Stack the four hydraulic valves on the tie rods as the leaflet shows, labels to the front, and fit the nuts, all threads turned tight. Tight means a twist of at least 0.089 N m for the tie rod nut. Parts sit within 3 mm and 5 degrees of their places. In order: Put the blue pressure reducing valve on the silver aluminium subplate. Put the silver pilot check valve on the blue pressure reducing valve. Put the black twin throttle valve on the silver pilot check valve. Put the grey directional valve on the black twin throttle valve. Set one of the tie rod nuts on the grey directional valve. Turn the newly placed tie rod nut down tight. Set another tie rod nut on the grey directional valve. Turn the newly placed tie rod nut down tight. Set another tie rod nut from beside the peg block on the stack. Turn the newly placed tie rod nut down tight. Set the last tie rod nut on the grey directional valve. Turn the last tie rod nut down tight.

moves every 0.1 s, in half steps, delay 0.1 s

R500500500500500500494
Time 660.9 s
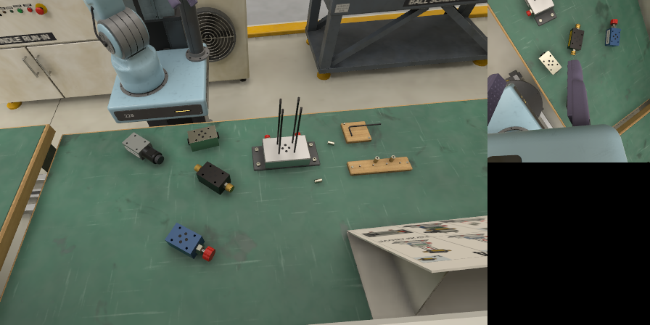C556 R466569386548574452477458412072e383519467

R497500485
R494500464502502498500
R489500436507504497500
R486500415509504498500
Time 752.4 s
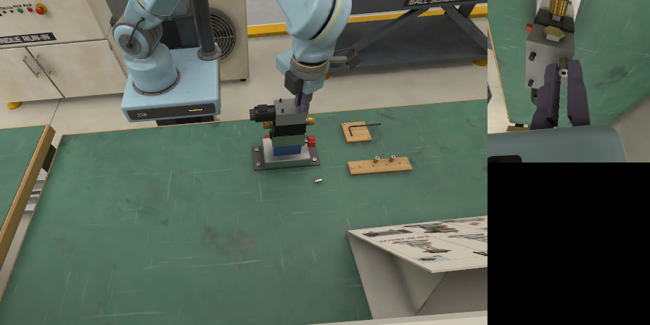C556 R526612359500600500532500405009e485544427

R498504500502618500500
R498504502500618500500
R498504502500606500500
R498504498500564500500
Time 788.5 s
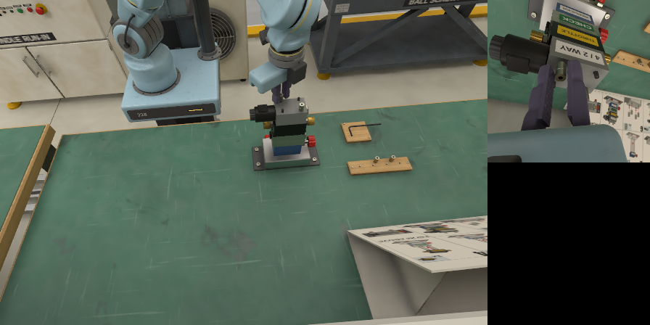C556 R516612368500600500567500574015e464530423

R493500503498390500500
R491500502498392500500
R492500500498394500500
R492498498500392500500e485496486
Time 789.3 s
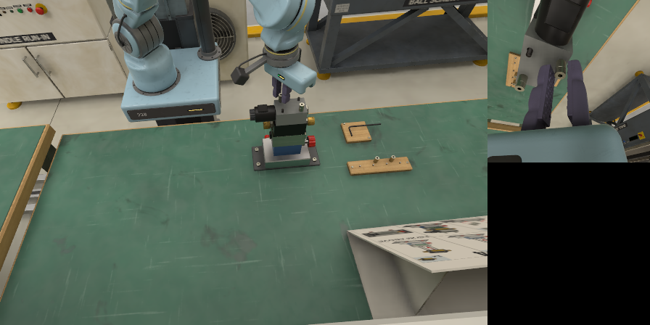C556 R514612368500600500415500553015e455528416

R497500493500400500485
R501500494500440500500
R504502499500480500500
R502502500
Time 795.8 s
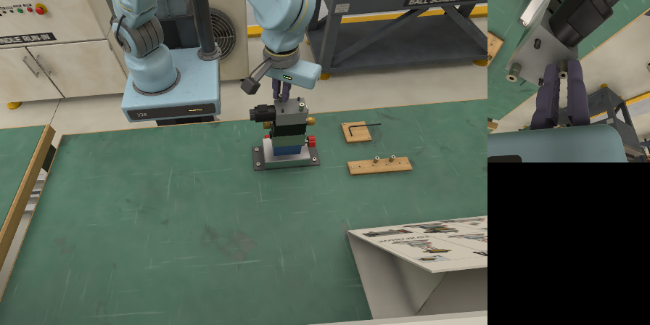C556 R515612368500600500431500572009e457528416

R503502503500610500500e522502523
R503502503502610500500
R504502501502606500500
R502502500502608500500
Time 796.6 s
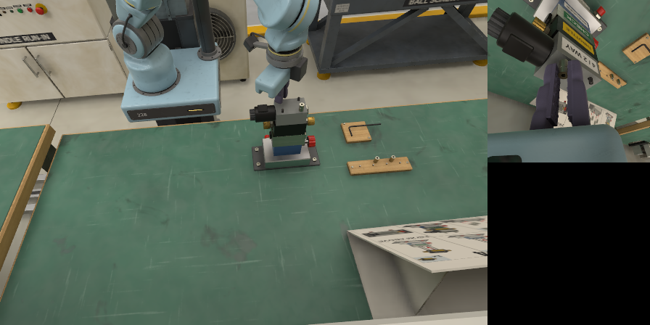C556 R516612367501600500578500562009e466530425

R500502498502612500500
R500502498502610500500
R498504498502614500500e532516523
R498504498502618500500
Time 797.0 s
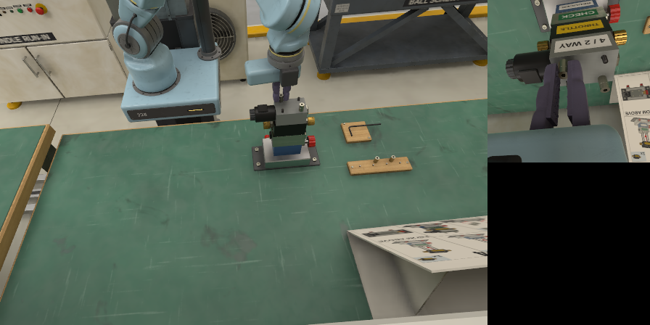C556 R516612367500600500600500492009e471533429

R498504498502616500500
R498504500502616498500e537520527
R496504499502618500500
R496504499502618500500
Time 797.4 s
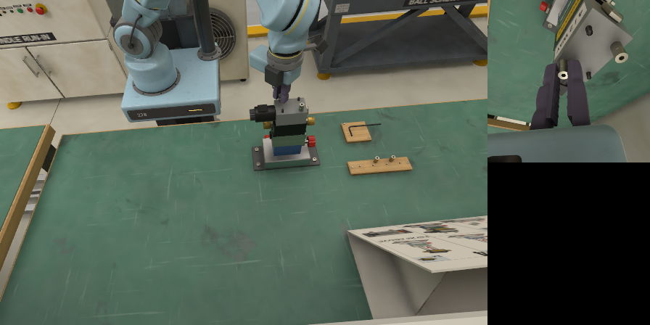C556 R516612366500600500546500411009e479537435

R496504501502616500500
R496504501502614500500
R496504499500572500500
R499504496500520500510
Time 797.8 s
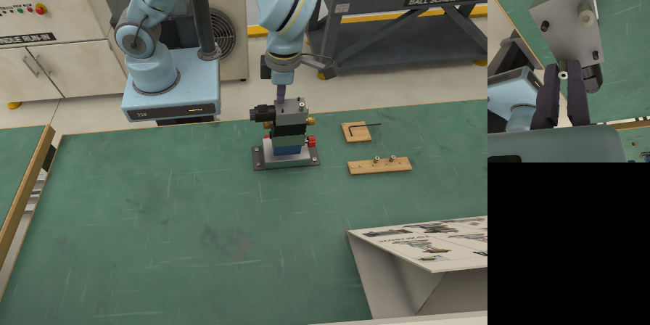C556 R515612366500600500476500403009e486542439

R501504494500460500506e492494490
R505504495498410500500
R508500502498386500500
R508498502500382500500
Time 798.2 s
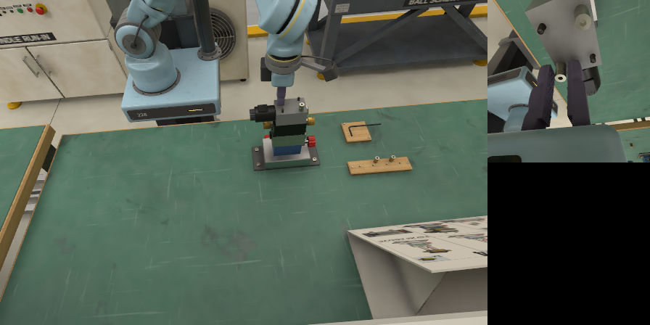C556 R515613365500600500517500401015e481539436

R507498504500382500500
R505498505498382500500
R505498507498382500500e470484479
R505500507500382500500
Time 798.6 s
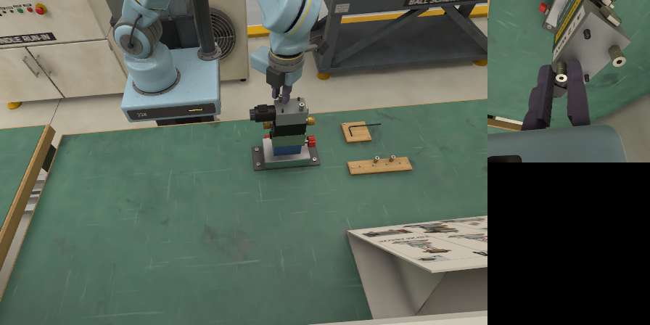C556 R517612366500600500592500462015e473534430

R502500509500382500500
R498498508500382500500
R496498507498386500500
R496500507498388500500e476490487
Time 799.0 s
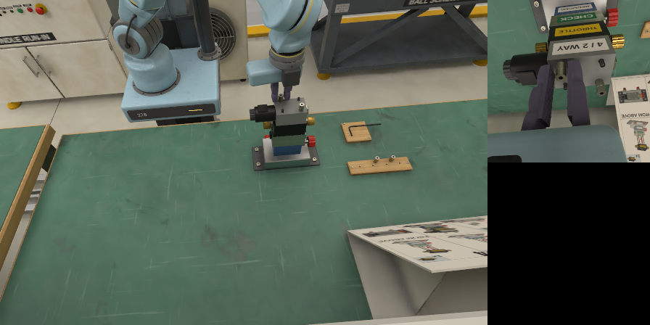C556 R517612368500600500593500538015e466531425

R495500505500388500500e480492487
R495500505500390500500
R493500503498390500500
R491500502498392500500
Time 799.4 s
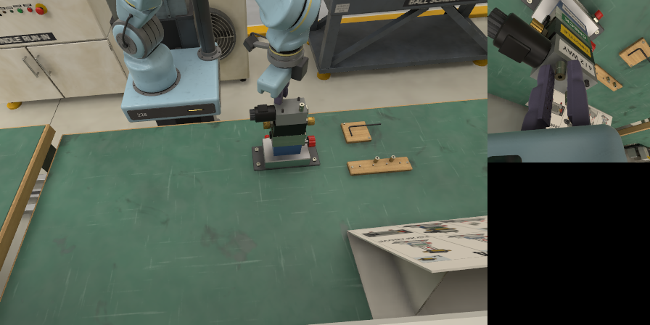C556 R516612369500600500533500594015e462529421

R492500498498392500500
R492498498500392500500
R494500499500392500500
R495500495498394500500e487498487
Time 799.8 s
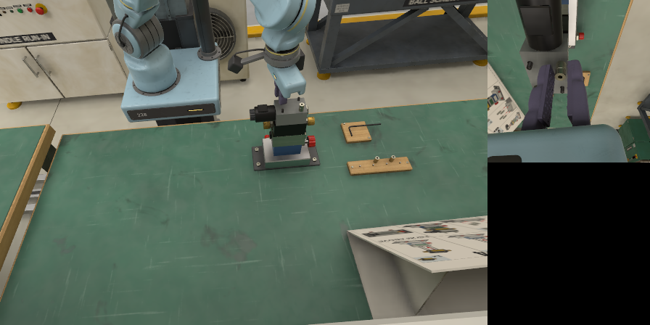C556 R514612369500600500453500588015e457528417

R495500495498394500500
R497500495500394500500
R497500493500398500485
R501500494500432500500
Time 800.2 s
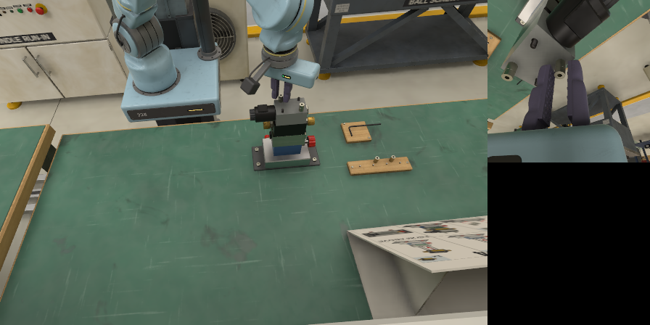C556 R513612367500600500402500518015e454528413

R504500499
hold
hold
hold
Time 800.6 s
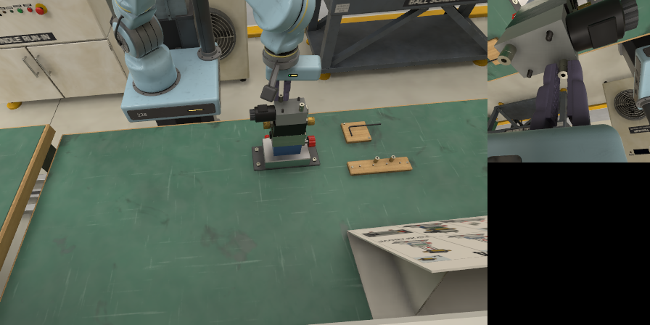C556 R514612367500600500400500508009e454529412

R500500500500500500500
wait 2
R500500502500546500500
R501502504500590500500
R501502504500606500500
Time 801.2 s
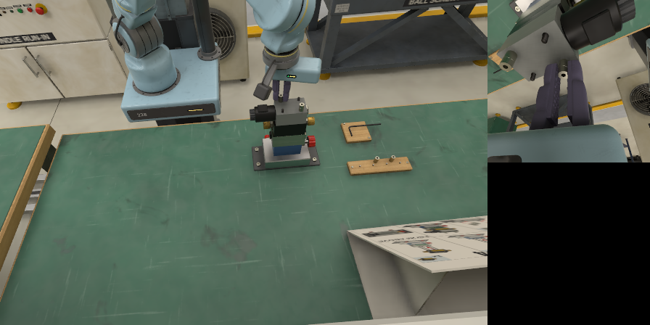C556 R514612368500600500413500549009e455528414

R501502504502608500500e520500523
R502502502502608500500
R502502502502608500500
R502502502502606500500
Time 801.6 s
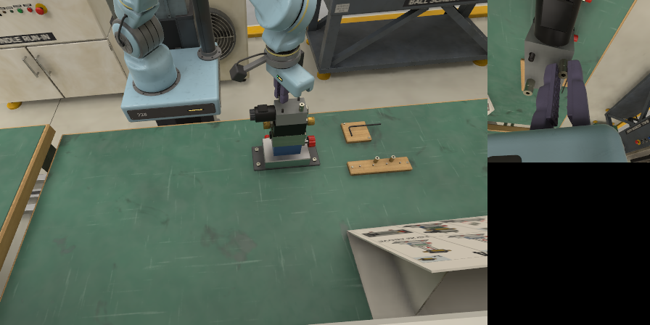C556 R515612368501600500475500597009e459529418

R502502500502608500500
R502502500502610500500
R502502500502610502500e526508522
R502502500502612502500
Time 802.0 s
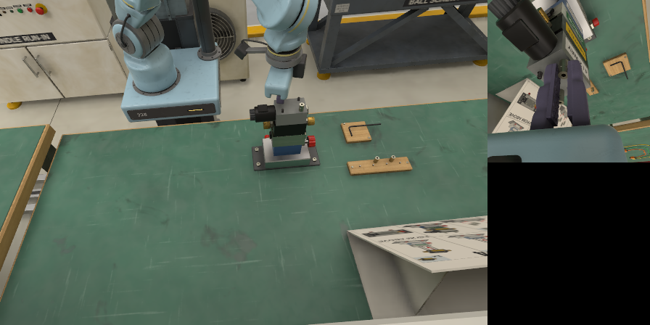C556 R516612368501600500545500589009e463529422

R502502500502614500500
R500502498502612500500
R500502498504614501500e530512521
R500502498504612501500
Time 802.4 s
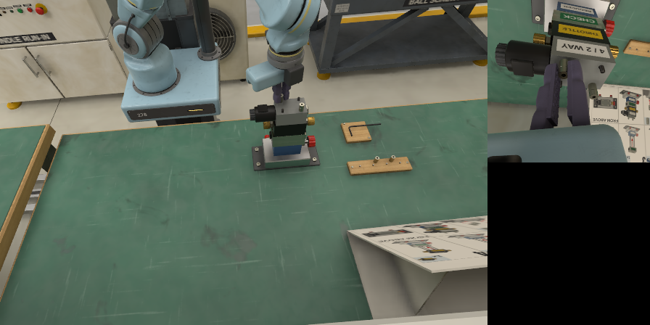C556 R516612367500600500597500524009e468531426

R498502498502614500500
R498504498502616500500
R498504500502618500500e535518526
R498504500502618500500
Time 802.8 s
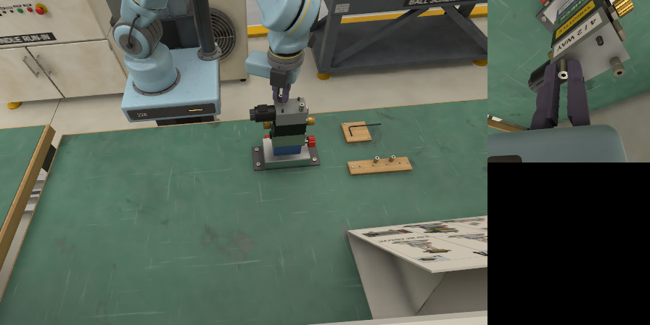C556 R516612366500600500580500440009e475534431

R496504499502618500500
R496504499502618500500e539528529
R496504501502618500500
R496504501500612500500
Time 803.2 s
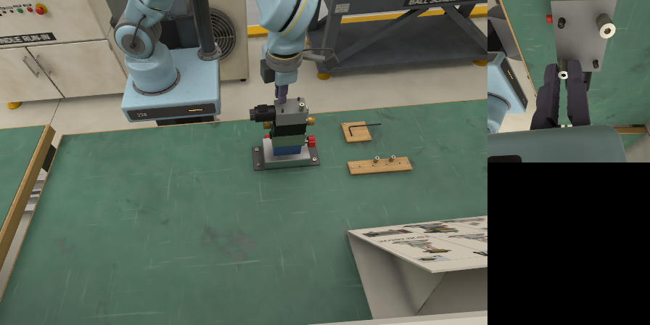C556 R515612366500600500504500400009e483540437

R498504500500574500500
R499504496500522500510
R503504495500460500506
R505504495498408500500
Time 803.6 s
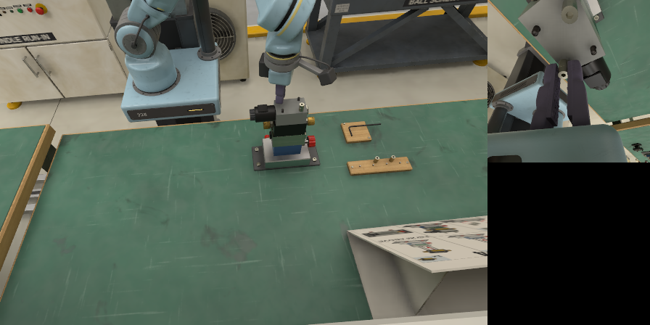C556 R515613365500600500485500401015e485542438

R506500499498386500500e465472474
R507498504500384500500
R509500504500382500500
R505498505498384500500
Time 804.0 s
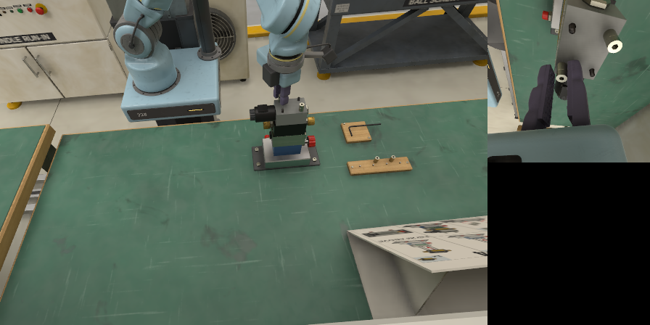C556 R517613366500600500575500433015e477536432

R505498507498382500500
R503500507500382500500e474486480
R500500508500382500500
R500498508500384500500
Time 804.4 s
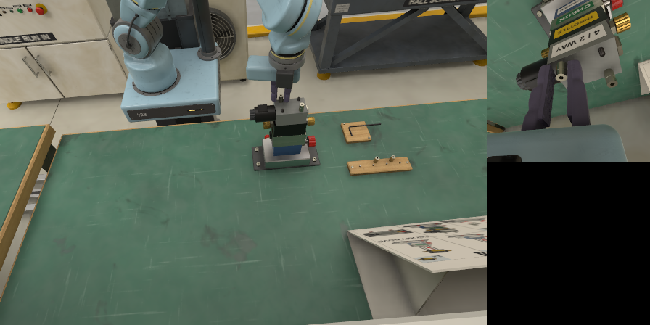C556 R517613367500600500600500505015e470532427

R498498508498384500500
R497500505498386500500
R495500505498390500500
R493500505500390500500e478494487
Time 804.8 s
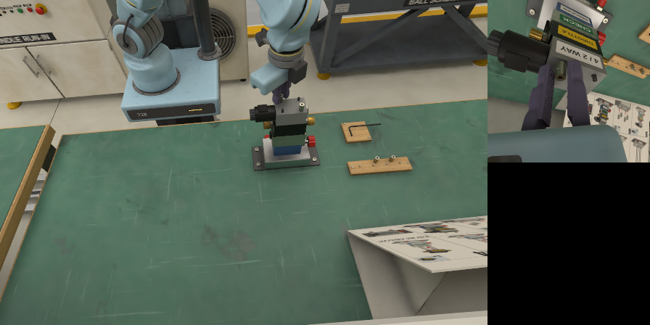C556 R516613369500600500552500586015e464530423

R493500505500390500500
R493500503498392500500
R492498498498394500500
R494498499498394500500
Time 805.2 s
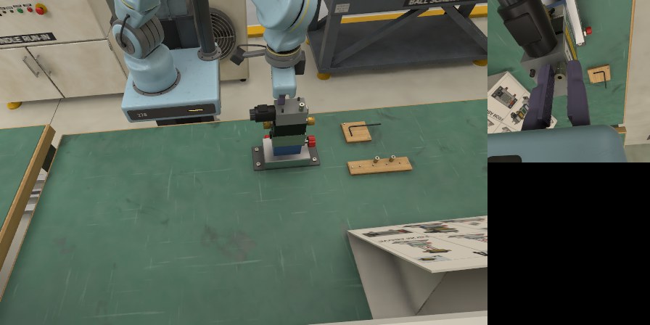C556 R515612369500600500482500598015e459529419

R495500497500392500500
R493500496500392500500
R495500495498394500500e487498485
R497500495498396500500
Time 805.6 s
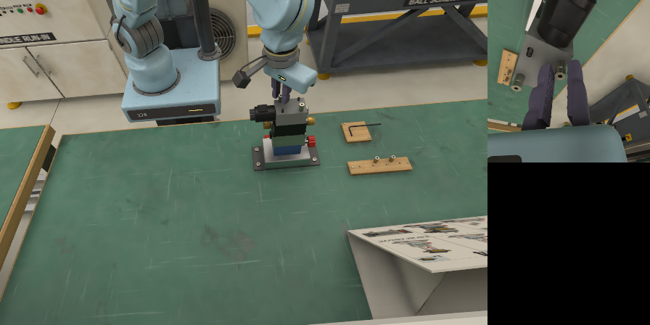C556 R514612368500600500416500554015e455528415

R499502494500400500485
R499502494500434500500
R502500498500476500500
R500500500
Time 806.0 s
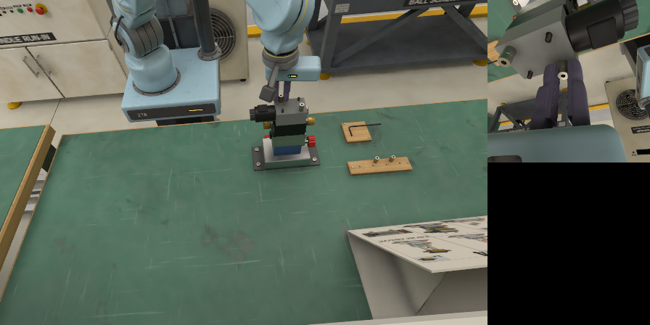C556 R514613367500600500400500507009e454528412

hold
hold
R500500502500546500500
R501500504502590500500
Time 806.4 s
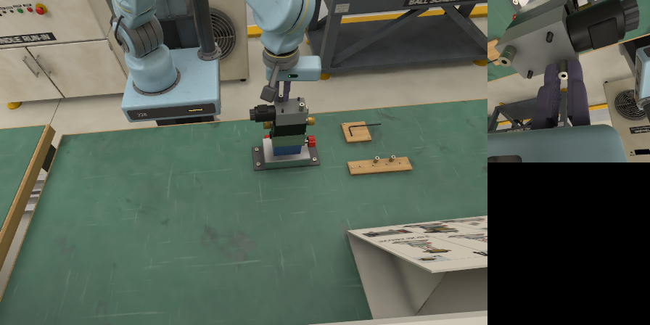C556 R514613367500600500405500530009e454529413

R501500504502606500500e518500522
R501500504500608500500
R503500505500606500500
R503500503502606500500
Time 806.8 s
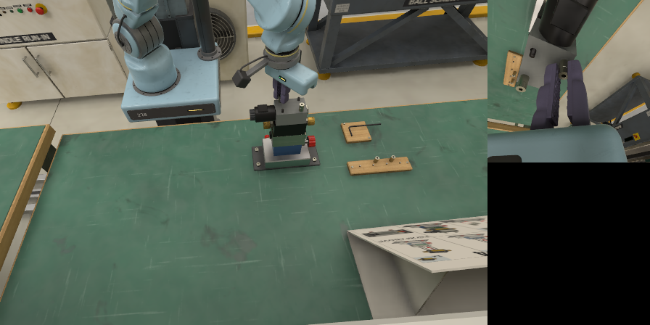C556 R515613368501600500448500585009e458529417

R503500503502606500500
R503500503502606500500
R504500501502606500500e524504522
R504500501502610500500
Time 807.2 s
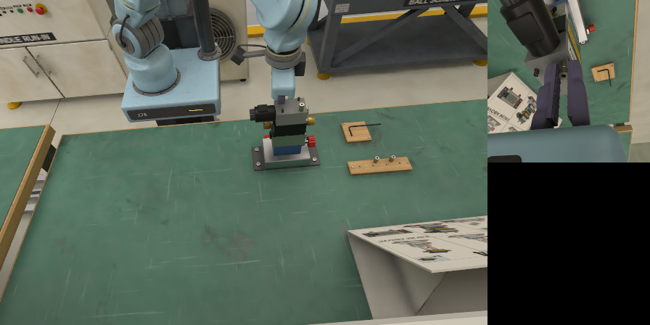C556 R516612368501600500526500597009e462529421

R502502500502612500500
R502502498502610500500
R502502498504612501500
R500502498504612501500e530512523
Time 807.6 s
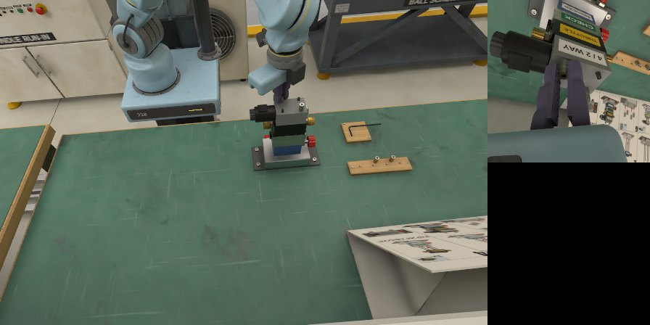C556 R516612367501600500590500544009e466531425

R500502498502612500500
R500502498502614500500
R498502498502616500500
R498502498502618500500
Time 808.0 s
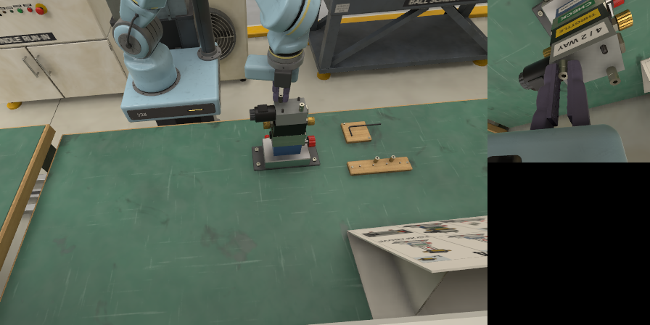C556 R516612366500600500591500459009e473533430

R497502497502616500500e537522527
R496504499502618500500
R496504499502618500500
R496504501502616500500
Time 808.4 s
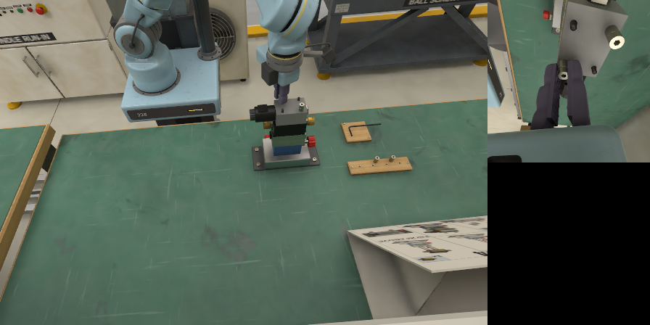C556 R515612366500600500525500403009e480538436

R496504501500610500500e541532529
R496504499500574500500
R499504496500522500510
R501504494500460500506
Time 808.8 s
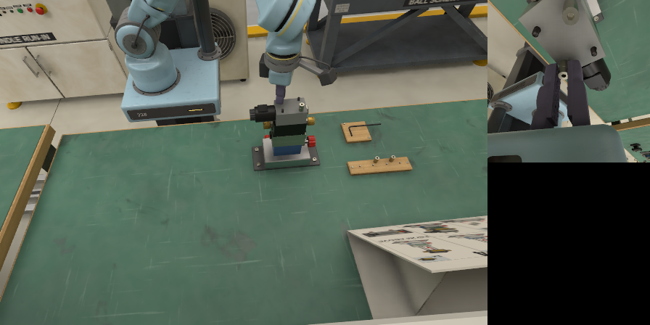C556 R515612366500600500473500404009e486542439

R505504495500410500500
R506498499500388500500
R508498502498384500500
R507498504498382500500e466478476
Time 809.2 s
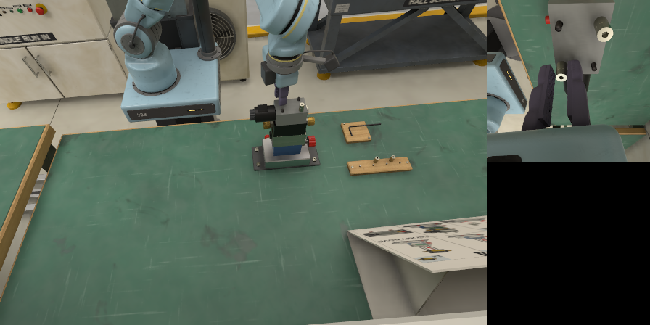C556 R516613365500600500547500412015e478537433

R505498505500382500500e470482479
R505498507500384500500
R503500507500386500500
R500500508498384500500
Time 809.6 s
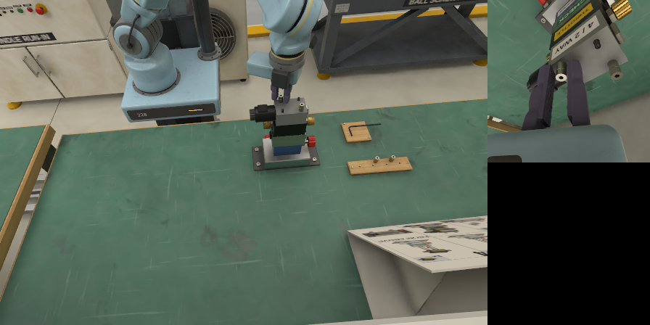C556 R517613367500600500598500481015e472533428

R500500508498386500500
R498498508500386500500
R497500505500386500500e477490485
R495500505498388500500
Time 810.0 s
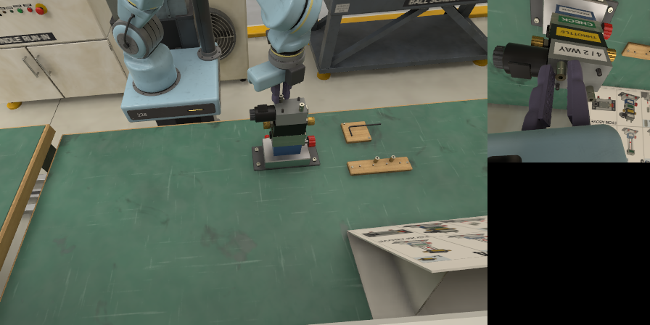C556 R517613368500600500578500563015e465530424

R494500507498386500500
R493500503500390500500
R494500501500390500500
R494500501498392500500
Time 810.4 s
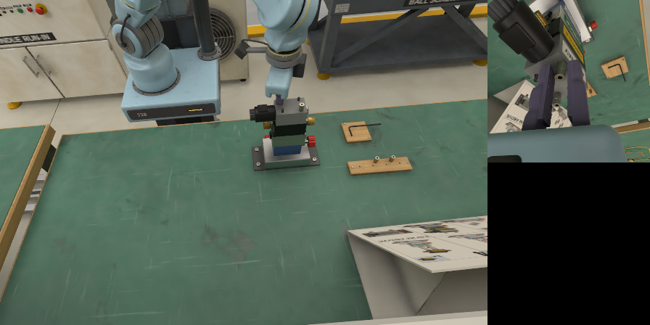C556 R515613369500600500494500600015e460529420

R492498498498396500500
R493498496500394500500e485498486
R493500496500394500500
R497500497498410500485
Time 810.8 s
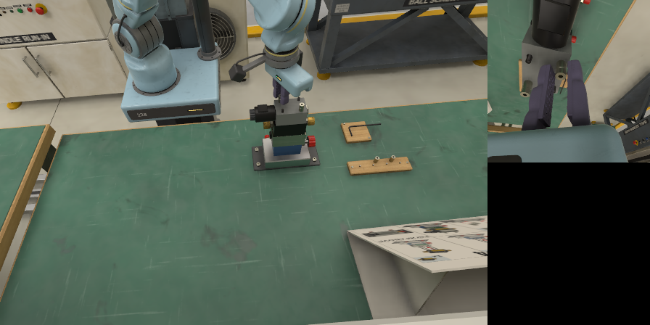C556 R514613368500600500431500572015e456528416

R501500496500452500500
R503502497
R500502500
hold
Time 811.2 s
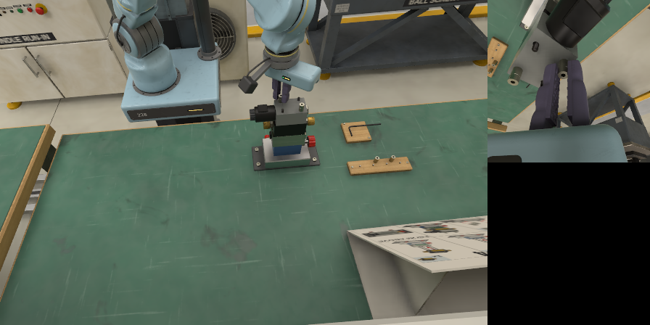C556 R514612368500600500417500555009e456528415

R500502500500502500500
hold
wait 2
R500502502500546500500
R502502502500592500500
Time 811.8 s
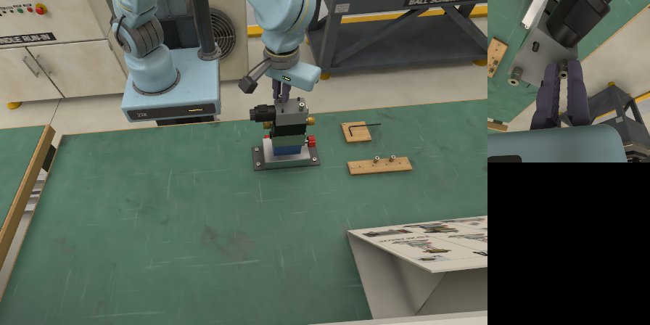C556 R515612368500600500425500566009e456528415

R503502503502610500500
R503502503502610500500e522502523
R503502503502610500500
R504502501502610500500
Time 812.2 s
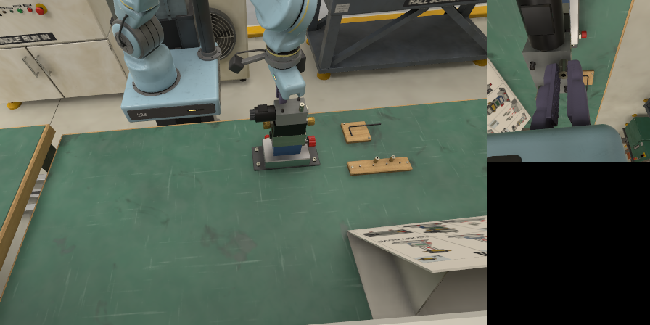C556 R515612368501600500497500600009e460529419

R501502496502610500500
R499502494502610500500
R496502491502610500500
R490502490502606502500e525508518
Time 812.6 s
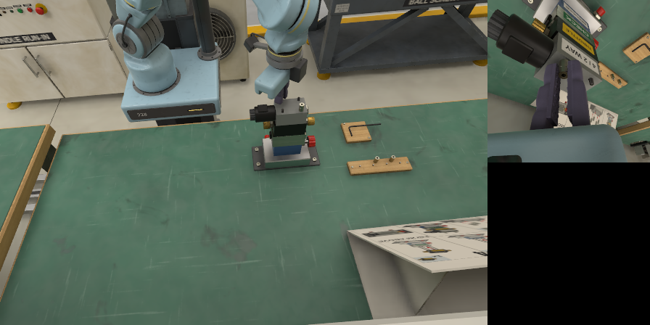C556 R516612367501600500578499563009e464530423

R486502489502590502500e521508517
R482502488500574502500
R480504489500568502500
R479504491501566504500
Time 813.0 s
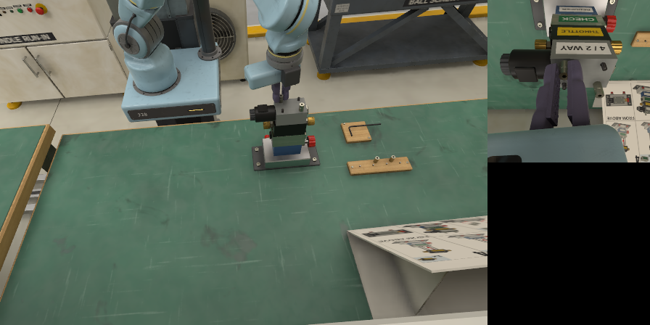C556 R516612367502600500598498519009e467531426

R479504493501566504500
R477504495501566504500
R476504497501566504500
R476504499501566504500
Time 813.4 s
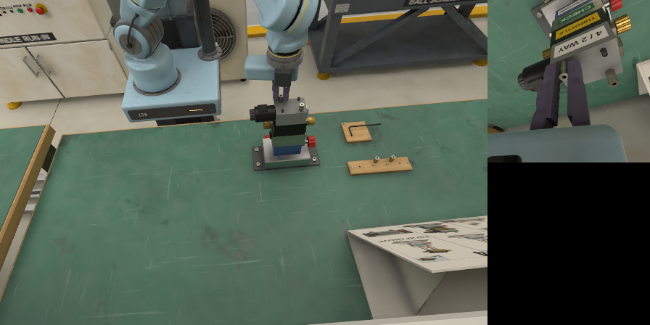C556 R517612367502600500596498473009e470532429

R475504501501566504500e518506520
R475504503503564505500e518508520
R474504505503566505500e517508518
R474504507503566505500e517508518
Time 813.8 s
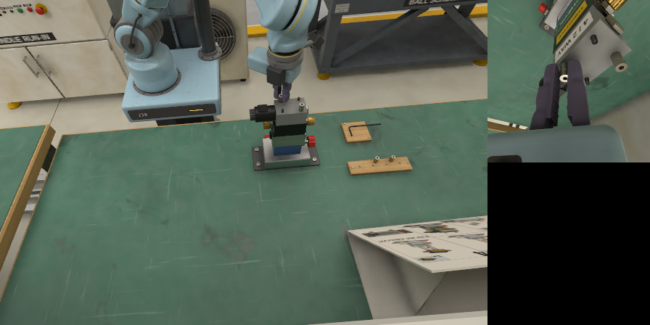C556 R517612367503600499573497432009e474534433

R475504511505566505500e519510518
R477504513505566505500
R480504516505564505500
R482504519505566505500
